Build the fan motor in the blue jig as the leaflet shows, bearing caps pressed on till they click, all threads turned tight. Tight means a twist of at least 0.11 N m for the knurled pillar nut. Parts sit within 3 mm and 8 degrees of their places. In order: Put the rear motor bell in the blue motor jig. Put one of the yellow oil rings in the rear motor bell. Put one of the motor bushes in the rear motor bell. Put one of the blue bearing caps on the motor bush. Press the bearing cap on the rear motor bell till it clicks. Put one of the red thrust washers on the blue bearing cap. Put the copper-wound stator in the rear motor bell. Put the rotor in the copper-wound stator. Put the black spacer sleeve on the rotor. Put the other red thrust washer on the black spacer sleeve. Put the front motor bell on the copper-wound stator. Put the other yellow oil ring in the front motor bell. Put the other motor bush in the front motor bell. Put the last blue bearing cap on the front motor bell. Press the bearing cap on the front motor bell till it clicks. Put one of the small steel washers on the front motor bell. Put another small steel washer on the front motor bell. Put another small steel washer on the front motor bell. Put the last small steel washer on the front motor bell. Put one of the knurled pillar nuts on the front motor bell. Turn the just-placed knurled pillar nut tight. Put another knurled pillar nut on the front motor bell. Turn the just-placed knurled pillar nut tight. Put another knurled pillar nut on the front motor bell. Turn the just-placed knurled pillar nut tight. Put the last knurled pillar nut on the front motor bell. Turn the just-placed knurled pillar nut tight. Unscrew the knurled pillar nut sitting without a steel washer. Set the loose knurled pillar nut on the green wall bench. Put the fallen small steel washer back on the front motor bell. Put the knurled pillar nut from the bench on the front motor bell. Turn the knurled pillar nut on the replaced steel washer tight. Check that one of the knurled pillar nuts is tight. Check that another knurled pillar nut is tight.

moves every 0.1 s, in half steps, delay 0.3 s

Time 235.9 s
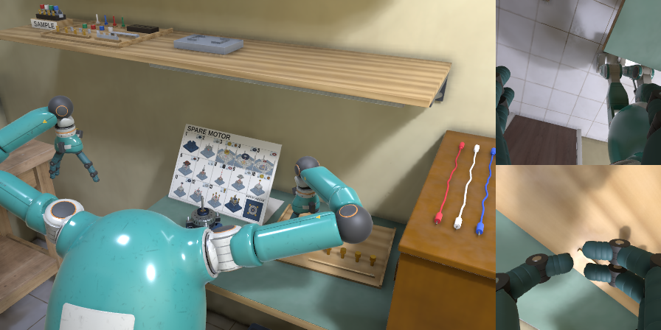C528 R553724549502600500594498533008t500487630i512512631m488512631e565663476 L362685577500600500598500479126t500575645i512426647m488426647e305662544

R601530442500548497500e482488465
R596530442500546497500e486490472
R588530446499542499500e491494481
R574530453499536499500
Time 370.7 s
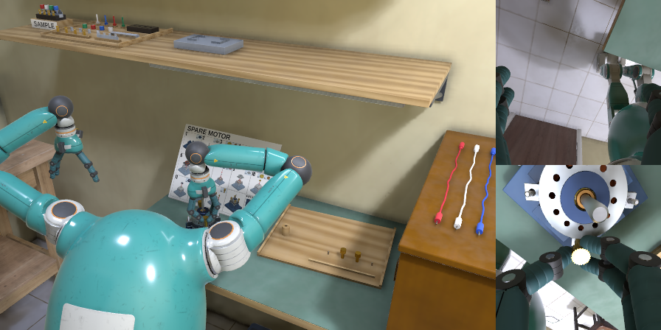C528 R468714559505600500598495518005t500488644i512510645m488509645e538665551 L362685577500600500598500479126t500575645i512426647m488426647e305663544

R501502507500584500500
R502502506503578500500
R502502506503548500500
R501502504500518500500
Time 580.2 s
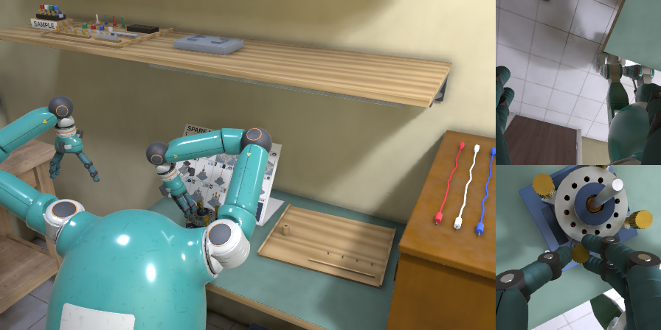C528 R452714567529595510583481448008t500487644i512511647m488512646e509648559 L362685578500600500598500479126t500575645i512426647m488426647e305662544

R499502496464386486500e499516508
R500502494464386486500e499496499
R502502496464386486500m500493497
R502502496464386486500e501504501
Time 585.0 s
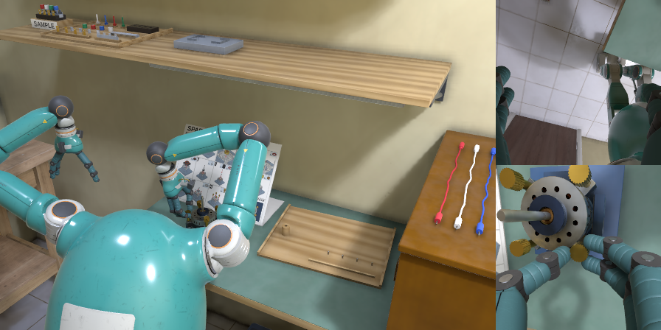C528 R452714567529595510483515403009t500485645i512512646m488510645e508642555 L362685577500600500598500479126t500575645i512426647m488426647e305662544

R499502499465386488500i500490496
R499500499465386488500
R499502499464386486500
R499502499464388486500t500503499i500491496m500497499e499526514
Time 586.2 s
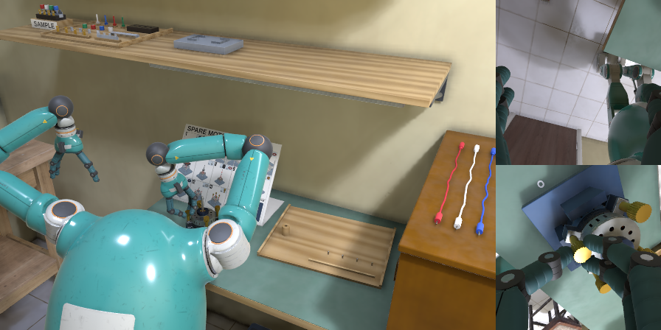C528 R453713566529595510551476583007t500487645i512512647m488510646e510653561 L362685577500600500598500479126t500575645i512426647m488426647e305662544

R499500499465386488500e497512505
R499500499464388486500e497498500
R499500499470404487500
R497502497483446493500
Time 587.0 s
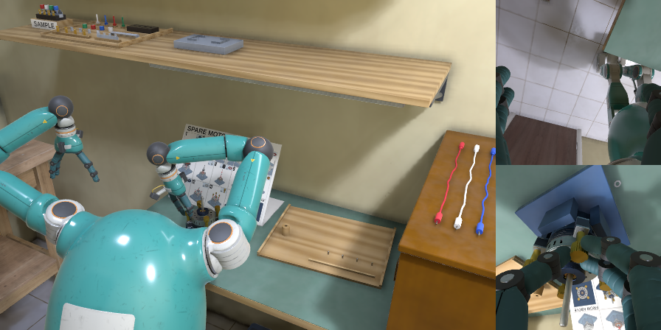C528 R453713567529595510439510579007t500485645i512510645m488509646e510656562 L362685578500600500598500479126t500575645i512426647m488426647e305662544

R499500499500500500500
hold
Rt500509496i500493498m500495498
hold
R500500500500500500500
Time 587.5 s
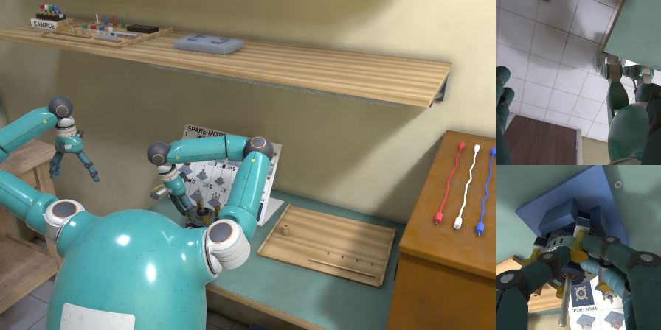C528 R453713567528595510439510579008t500485645i512510645m488509646e510656562 L362685577500600500598500479126t500575645i512426647m488426647e305662544

hold
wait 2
R499500499t500508497i500495499m500496499
R499502496501510499500t500503499i500498500m500499500e496480493
R498502494514548504500t500499500i500501500m500501500e494462484
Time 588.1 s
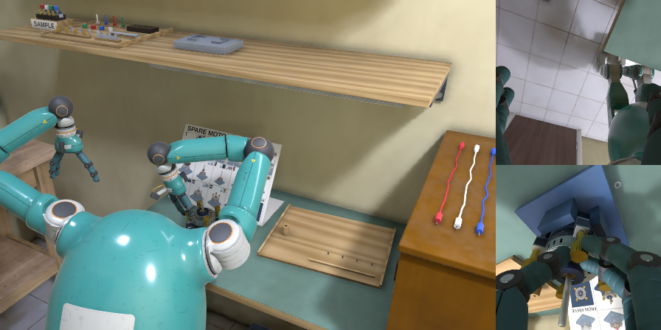C528 R453713567528595510439509579008t500485645i512510645m488509646e511656562 L362685577500600500598500479126t500575645i512426647m488426647e305662544

R496502496526590509500t500498500i500502500m500502500e494458481
R497502497533610513500t500497500i500504500m500502499
R499502499536616514500t500495500i500505500m500502499e494468484
R499502499535612512500t500495500i500507501m500507499
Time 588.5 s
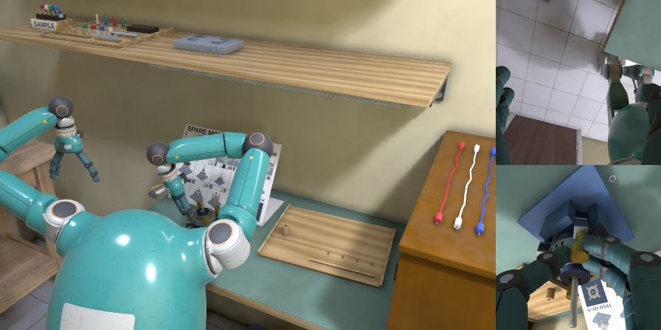C528 R452713566529595510479496598012t500484645i512512645m488513647e509650559 L362685577500600500598500479126t500575645i512426647m488426647e305662544

R499500501535610512500t500496500i500507501m500508500
R497500503535612512500m500507500
R499500501536614514500m500503500
R500498503536612514500t500499500
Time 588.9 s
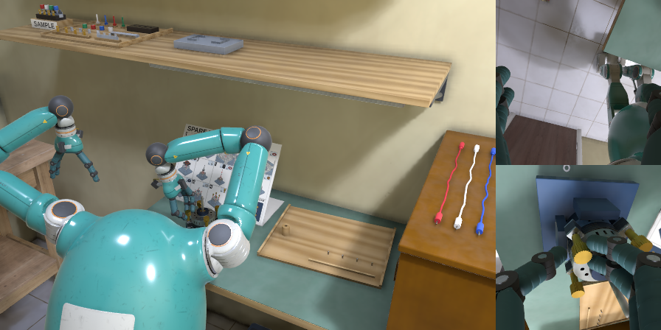C528 R452714566529595510550476583023t500479645i512518646m488519646e508644556 L362685577500600500598500479126t500575645i512426647m488426647e305662544

R500498503536612514500m500499500e490470480
R500500503536614514500i500501500
R500500503535614512500e487466477
R501498501535614512500
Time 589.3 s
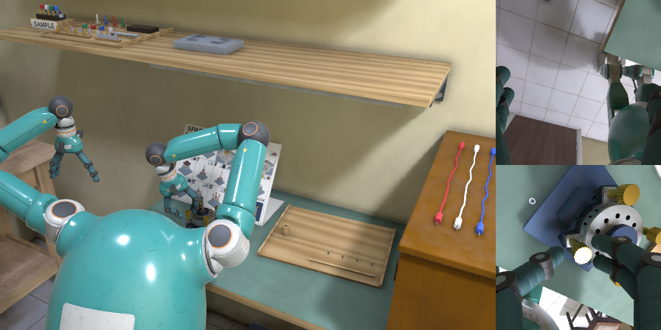C528 R452714566529595510596471499027t500477645i512521646m488522646e506638553 L362685577500600500598500479126t500575645i512426647m488426647e305662544

R501498501536614514500
R500500500536612514500e494484487
R501500501535610512500t500502500i500498500m500498500e499496496
R503500500533608513500t500505500i500495500m500496500e503502500
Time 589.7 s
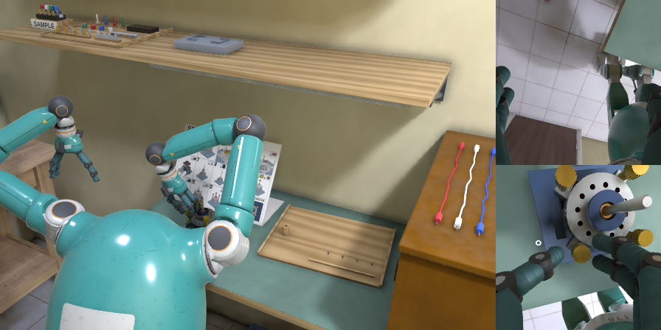C528 R452714567529595510561490421027t500477645i512522646m488521646e504631548 L362685577500600500598500479126t500575645i512426647m488426647e305662544

R503498500533608513500e501498499
R501498499533608513500t500505500i500495500m500496500e498494494
R500500500535610512500t500505500i500495500m500496500e496494496
R500500500533608511500t500505500i500495500m500496500e499498499
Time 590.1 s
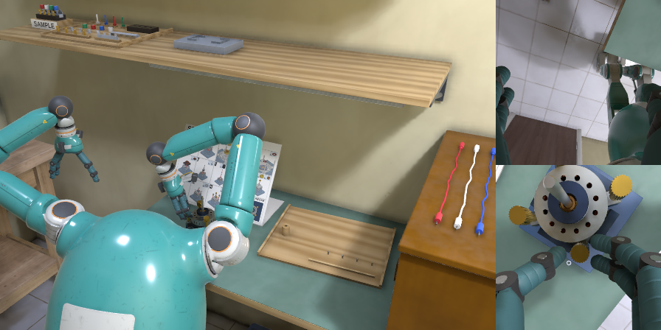C528 R453713567529595510484515402019t500482645i512517646m488518646e504631547 L362685577500600500598500479126t500575645i512426647m488426647e305662544

R501500499532608512500t500499500i500495500m500496500e499496496
R501500499525582510500t500499499i500500501m500496500
R501500499512540505500i500501500m500496500e503500500
R500500500t500501500i500499500m500501500
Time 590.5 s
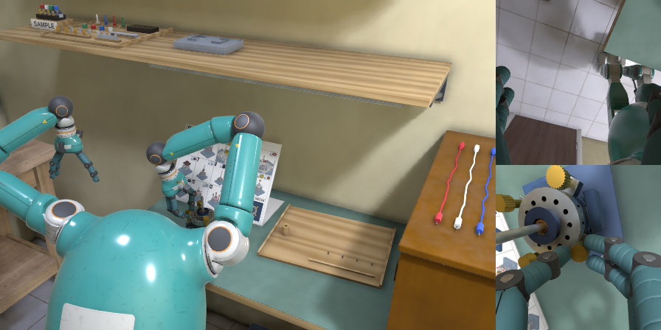C528 R453713567529595509420529448013t500483646i512512647m488514646e503630546 L362685578500600500598500479126t500575645i512426647m488426647e305662544

Rt500505499i500496498m500498499
Rt500507498i500494498m500497499
Rt500507497i500494498m500495498
Rt500507497i500494498
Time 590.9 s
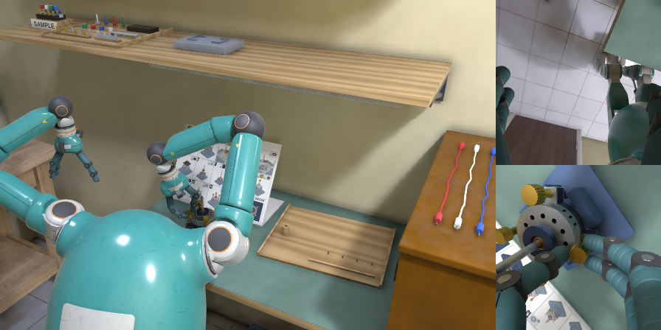C528 R453713567529595509415530458011t500484645i512512646m488512646e503630546 L362685577500600500598500479126t500575645i512426647m488426647e305662544

R499500499492474497500e516530524
R497500500479430492500e528566550
R499500501469400490500t500508497
R499500501465390488500t500509497i500495498m500496499
R497500500464386486500t500508497
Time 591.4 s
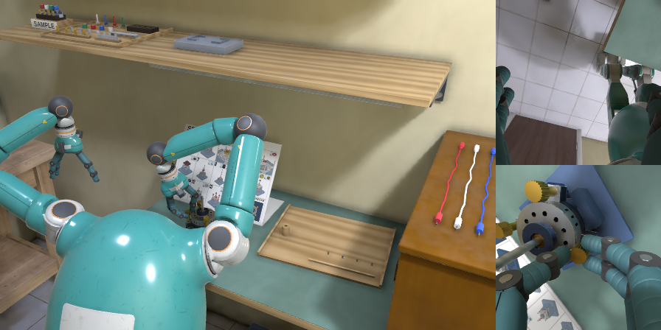C528 R453713567529595510435527429010t500484645i512511646m488511645e506636552 L362685578500600500598500479126t500575645i512426647m488426647e305662544

R497502500464386486500t500506498m500497499e503520513
R497502500465386488500t500507497i500494498m500496499
R497500500465388488500t500506498m500498500
R499500499464388486500
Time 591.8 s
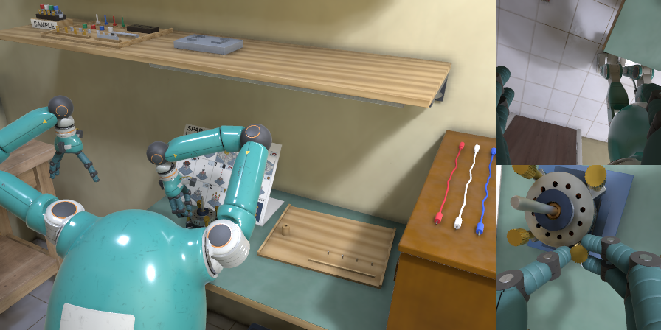C528 R453714567529595509503509400009t500486645i512511646m488510645e508644556 L362685577500600500598500479126t500575645i512426647m488426647e305662544

R499500499465388488500i500492497e499526514
R499502499465388488500
R499502499467388487500e500510506
R500500497465388488500e497500500
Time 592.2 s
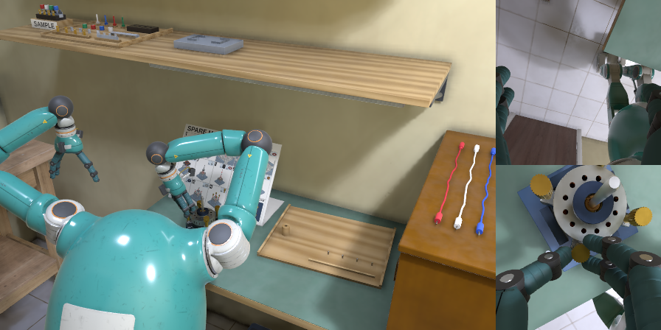C528 R452713567528595510582481446008t500487644i512513647m488511646e509650560 L362685577500600500598500479126t500575645i512426647m488426647e305662544

R500500497464386486500i500490496m500496498
R500500497464386486500t500504499i500491496e500512506
R500500497465388488500e498488494
R501500499465388488500t500505498i500491496
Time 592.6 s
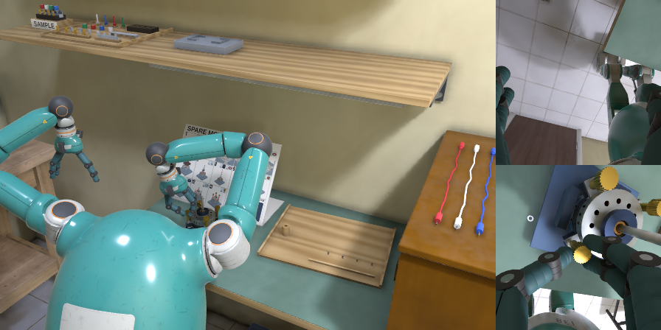C528 R452714566529595510590469531008t500487644i512512647m488511646e509653561 L362685577500600500598500479126t500575645i512426647m488426647e305662544

R500500500465388488500t500504499i500492497e500506503
R499500499465388488500t500505498i500492497m500495498e500500500
R499500499465388488500t500506497i500491497m500494497e500500500
R499500499464386486500t500508497m500493497e499496499
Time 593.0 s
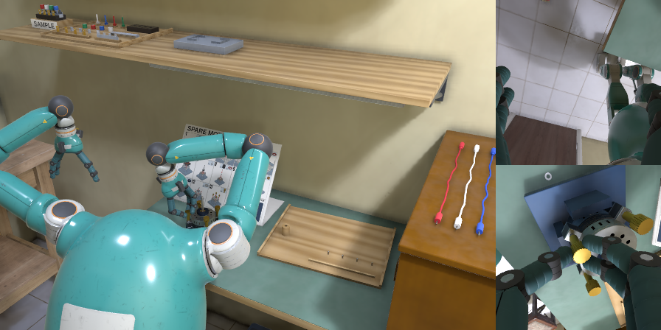C528 R453714566529595510543478588008t500487645i512512646m488511646e510653561 L362685577500600500598500479126t500575645i512426647m488426647e305662544

R499500499464386486500
R501500499473410500500e520510498
R504500499483454523500m500494497e553508485
R507500499489486536500
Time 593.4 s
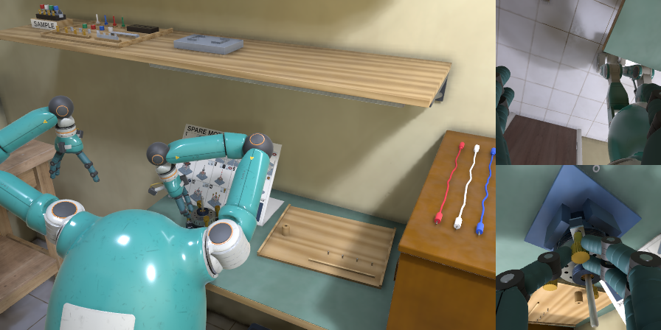C528 R453713566529595510461502592008t500486645i512511646m488511646e510653561 L362685577500600500598500479126t500575645i512426647m488426647e305662544

R507504499492498542500t500508497i500494498m500495498
R506506500492500534500t500509496i500492497
R504504499496500517500t500508497m500494498
hold
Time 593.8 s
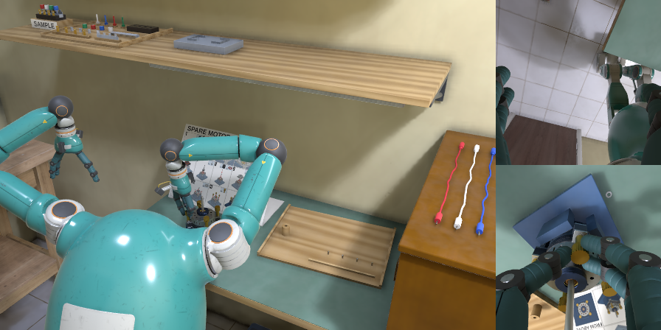C528 R453713566504600506442498582008t500486645i512511646m488511645e525657557 L362685577500600500598500479126t500575645i512426647m488426647e305662544

hold
hold
R500502500
R500498500
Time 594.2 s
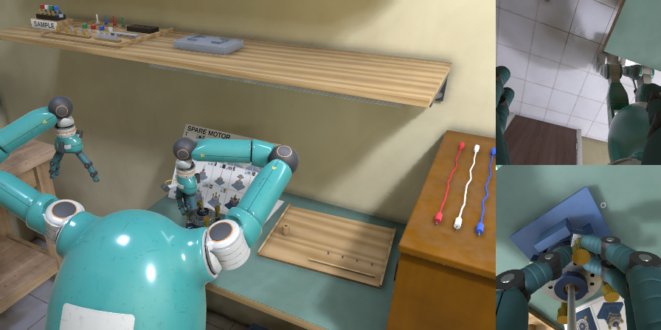C528 R453714566497600505443494582007t500487645i512511646m488511645e529660556 L362685577500600500598500479126t500575645i512426647m488426647e305662544

R500496500
Rt500506498i500492497m500495499
R500500500t500504498i500494497m500496499
hold
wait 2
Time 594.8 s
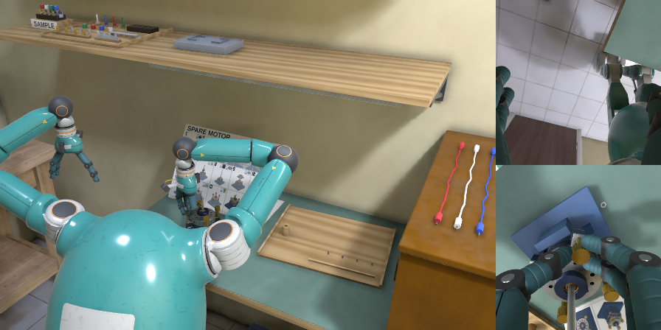C528 R453713566497600504443495582008t500486645i512511646m488511646e529660556 L362685577500600500598500479126t500575645i512426647m488426647e305662544

hold
hold
R500498497
R500496497
R501494499
R500500500t500507498i500492497m500494498
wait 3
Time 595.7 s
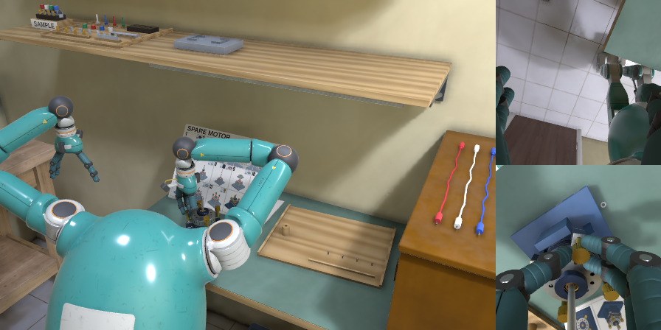C528 R453713566497600504443495582008t500486645i512511646m488511646e529660556 L362685577500600500598500479126t500575645i512426647m488426647e305662544

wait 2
Rt500504498i500495498m500496498
Rt500501500i500499500m500499500
Rt500499500i500501500m500501500
Rt500498500i500502500m500503500
Rt500496500i500504500m500504500
Rt500494500i500507500m500506500
Rt500494500i500509500m500507500
Ri500506500
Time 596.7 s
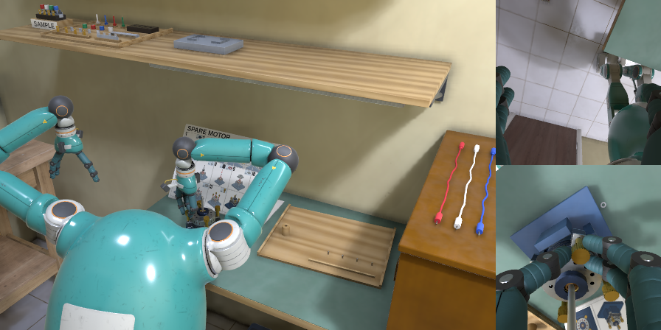C528 R453713566497600504443495582015t500483645i512514647m488515646e529660556 L362685577500600500598500479126t500575645i512426647m488426647e305662544

hold
hold
R499500499502514496500
R496500498507554481500
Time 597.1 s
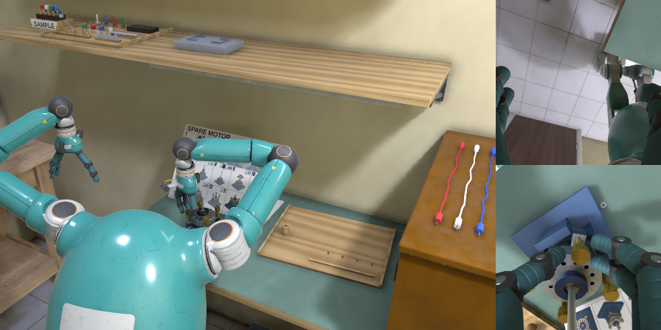C528 R453713566497600504443495582026t500478645i512521647m488521646e529660556 L362685577500600500598500479126t500575645i512426647m488426647e305662544

R490500498513590470500e421446514
R489502499523606469500e409440509
R492502499528608475500e421446501
R497500500529606490500
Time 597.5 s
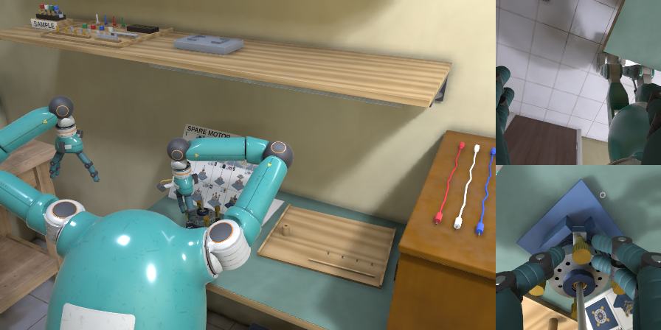C528 R453713566512599507475496597026t500478645i512521647m488521646e520654558 L362685577500600500598500479126t500575645i512426647m488426647e305662544

R500500500531606505500
R500500500533604511500e491472484
R499500501532602512500
R497500503532602512500e490470482
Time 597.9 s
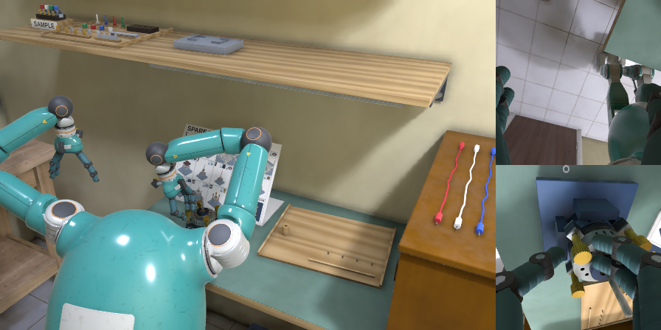C528 R452714566529595509551476583026t500478645i512521647m488521646e508645557 L362685577500600500598500479126t500575645i512426647m488426647e305662544

R499498501532602512500
R500498500532602512500
R501500501532602512500e499494496
R500500503533604511500e501502501
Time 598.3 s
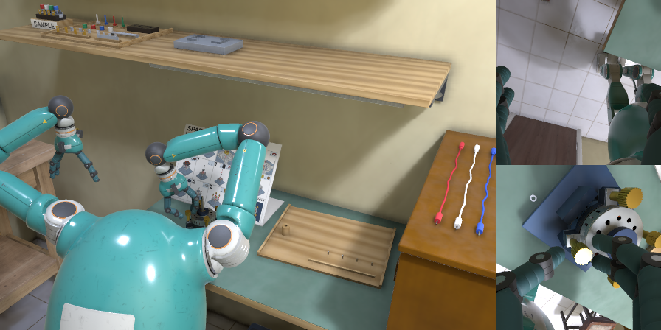C528 R452714566529595509595470508026t500478645i512521647m488521646e506638553 L362685577500600500598500479126t500575645i512426647m488426647e305662544

R500500503532604512500e501504501
R501500501532602512500e501500499
R501500501533604511500e503500500
R503500500533604511500e501500501
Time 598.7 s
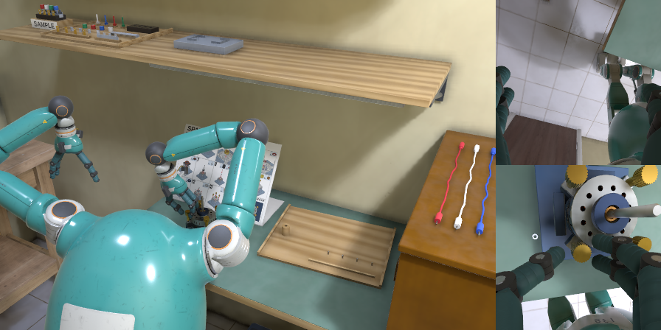C528 R452714567529595510579482441026t500478645i512521647m488521646e506638552 L362685577500600500598500479126t500575645i512426647m488426647e305663544

R501500501532602512500t500504500i500495500m500496500e503500500
R501500501532604512500e501500499
R503500500532604512500t500504500i500495500m500496500e501500499
R501498499532604512500t500504500i500495500m500496500e503500500
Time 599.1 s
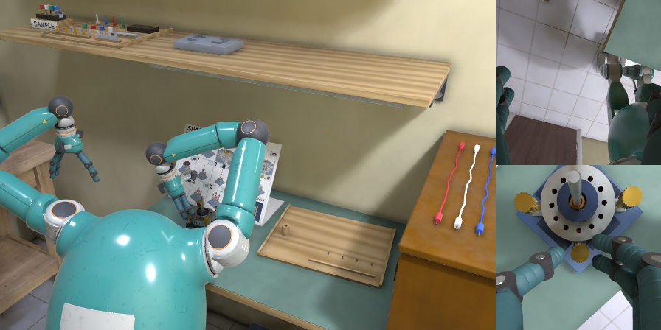C528 R452714567529595510506509401023t500480645i512519647m488519646e506637552 L362685577500600500598500479126t500575645i512426647m488426647e305662544

R501498499532604512500t500504500i500495500m500496500e503500500
R501500499532604512500t500504500i500495500m500496500
R501500499529592509500t500499500i500495500m500496500
R499500499518552505500i500500499m500496500
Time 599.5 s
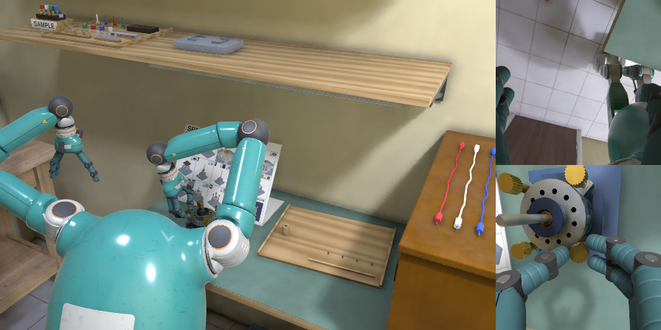C528 R453713567529595510442525423014t500483645i512514647m488515646e507638552 L362685577500600500598500479126t500575645i512426647m488426647e305662544

R499500499505516503500t500502499i500499499m500499499
Rt500508498i500497499m500498499
R501500501t500512496i500494498m500496498
Rt500509497
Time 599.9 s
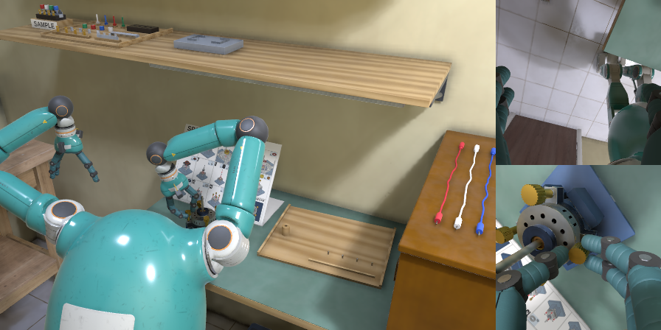C528 R453713566529595510415530458013t500482646i512512646m488512646e506635550 L362685577500600500598500479126t500575645i512426647m488426647e305662544

R499500501500498500500
R497500500490466495500
R497500500475422490500
R497500500467394487500t500509497i500494498
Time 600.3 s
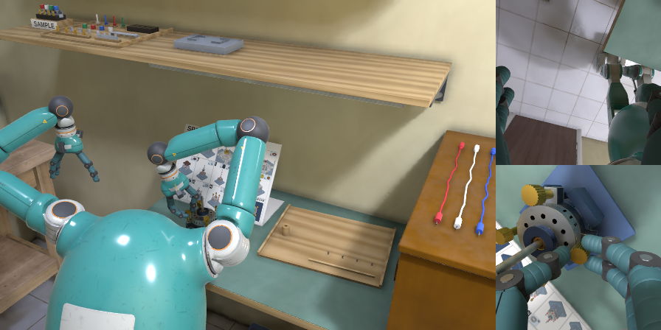C528 R453713567529595510416530455010t500485645i512511646m488512646e506635550 L362685577500600500598500479126t500575645i512426647m488426647e305662544

R499502501465388488500t500509497i500493498m500494498
R500502500465388488500t500509496i500492497e507530517
R500502500464388486500m500493498
R499502499464386486500
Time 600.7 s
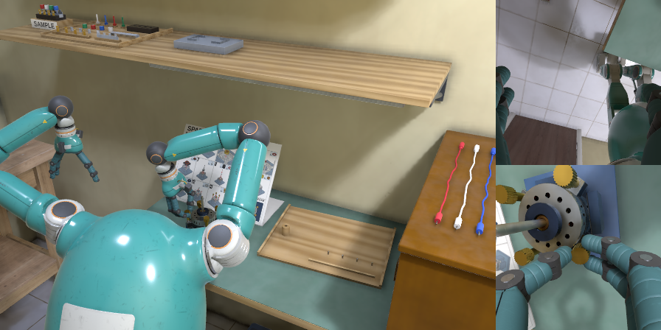C528 R452713567529595510465520408009t500487645i512511646m488512646e508641555 L362685577500600500598500479126t500575645i512426647m488426647e305662544

R499502499464388486500t500508497
R499502499465386488500e502526514
R499500499465386488500
R500502497464388486500
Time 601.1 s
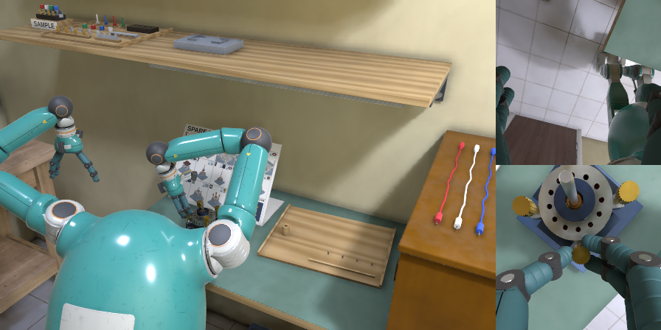C528 R452713567529595510547495412008t500487644i512511647m488512646e509648559 L362685577500600500598500479126t500575645i512426647m488426647e305663544

R500502497465388485500e497502503
R503500497465388488500
R503500497465388488500e503496497
R503502497464388486500e500500500
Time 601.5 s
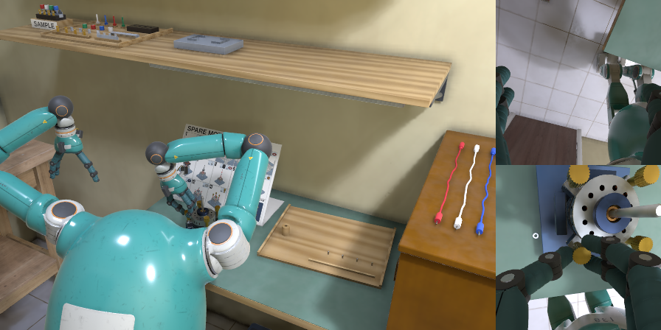C528 R452713567529595510596472491007t500487644i512511647m488512646e509652561 L362685578500600500598500479126t500575645i512426647m488426647e305662544

R503500497467388487500e501498499
R503500500465388488500e501498499
R503500500465386488500
R504500499464386486500m500492496e501504501
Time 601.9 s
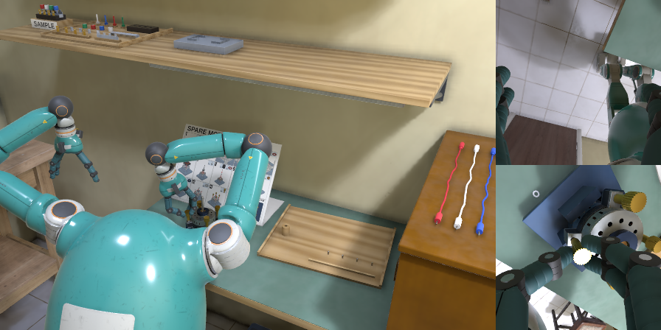C528 R452713566529595510566473570007t500487644i512511646m488512647e509652561 L362685577500600500598500479126t500575645i512426647m488426647e305662544

R504500499464388486500e499498499
R503500500464388486500e501498499
R503500500465390488500e503502500
R506500500476418503500
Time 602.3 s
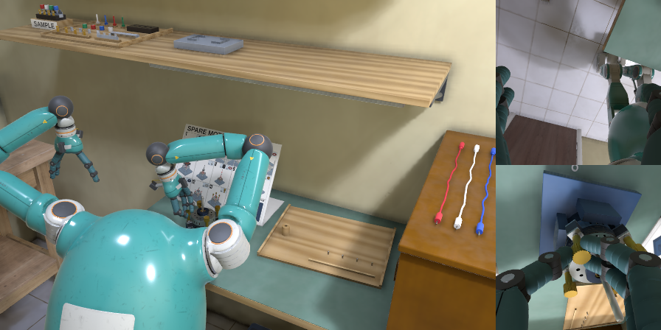C528 R452713566529595510497491600007t500487645i512510645m488512646e510653561 L362685577500600500598500479126t500575645i512426647m488426647e305662544

R508500501486464526500
R510500502490492541500e585526478
R510502502492500542500
R506502500495500531500i500495499m500494498
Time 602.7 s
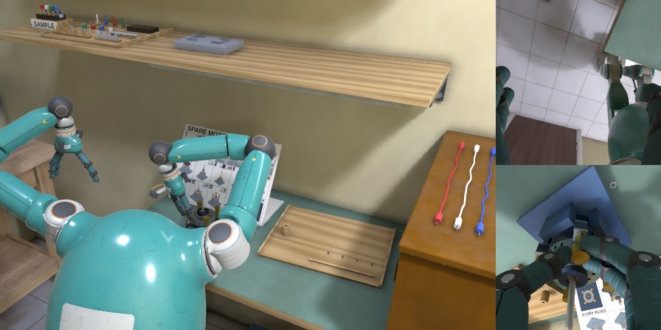C528 R453713566519598508443504582007t500486645i512509645m488511645e516656560 L362685577500600500598500479126t500575645i512426647m488426647e305662544

Rt500506498i500497500m500496499
Rt500507497i500496498m500495498
Rt500508497i500494498m500494498
Rt500509496
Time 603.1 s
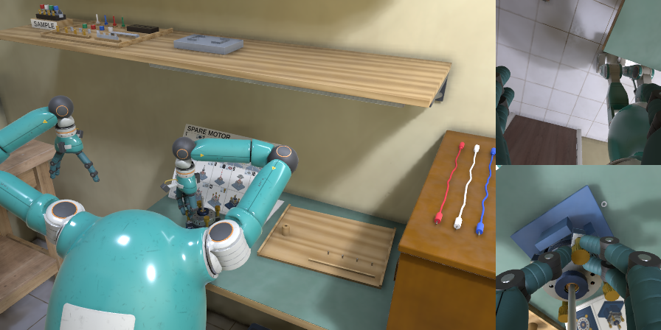C528 R454713566497600504443494582007t500486645i512510646m488511646e529660556 L362685577500600500598500479126t500575645i512426647m488426647e305662544

hold
hold
R500498500
R500494500
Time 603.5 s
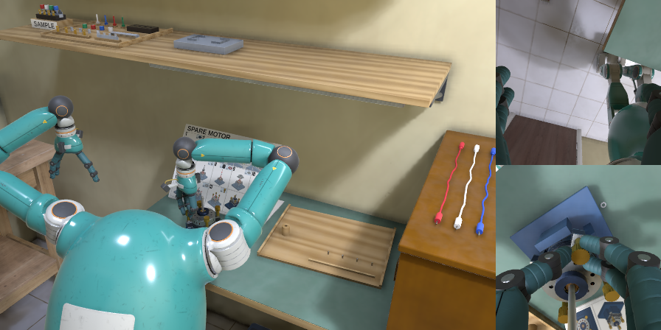C528 R454713566497600504443495582007t500487645i512510646m488511645e529660556 L362685577500600500598500479126t500575645i512426647m488426647e305662544

R499490499t500507498i500496498m500495498
R499488499t500506498m500496498
R500488500
R500488500i500496499
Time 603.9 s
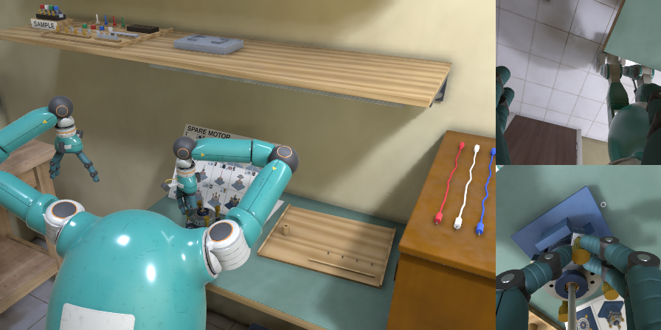C528 R453712566497600504443495582007t500486645i512510646m488511646e529660556 L362685577500600500598500479126t500575645i512426647m488426647e305662544

R500488500
R500490500
R500492500
hold
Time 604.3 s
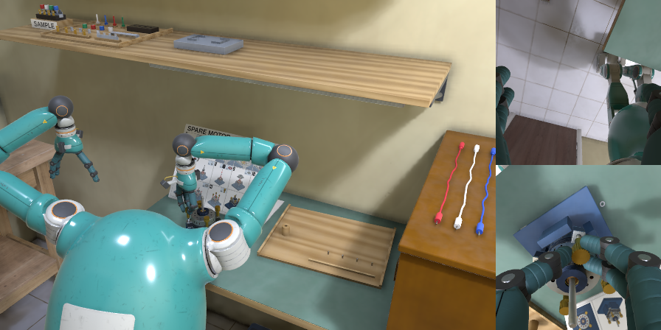C528 R453709566497600504443495582008t500486645i512510646m488512645e529659555 L362685577500600500598500479126t500575645i512426647m488426647e305662544

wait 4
R500502500
hold
hold
R492490512500508500500
